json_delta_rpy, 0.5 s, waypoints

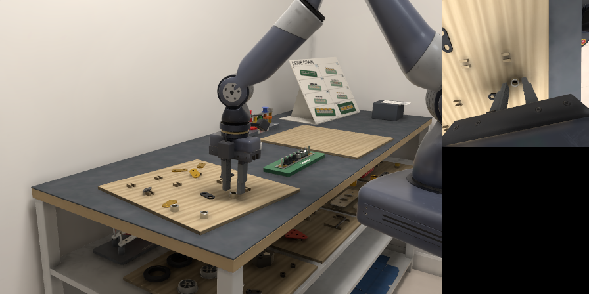R 401 296 36, 0 0 -100, -94 -33 -1, 30. Base. Camera -371 875 381, 79 -56 -25, -57 -82 1

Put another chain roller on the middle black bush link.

{"arm": {"position": {"x": 0.7, "y": -0.5, "z": -12.0}, "rotation": {"roll": -0.3, "pitch": 0.4, "yaw": 0.4}}, "base": {"forward": -0.1, "left": 0.1, "turn_left": 0.0}}
